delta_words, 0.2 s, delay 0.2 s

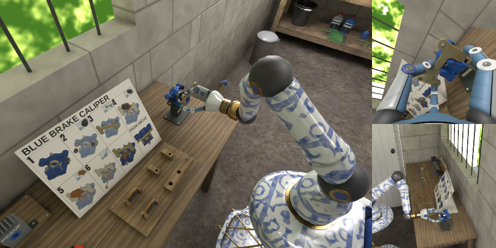R 49 610 694, -85 7 52, 6 100 -3, 80, tips 0 -7 145, 61 36 147, -58 34 147. Base. Camera 786, 4 76 65, 100 -5 0

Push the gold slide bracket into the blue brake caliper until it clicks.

R left 2 up 1 away 1 tipaway 0 close 15t499507496i479491502m520492501 B500500500
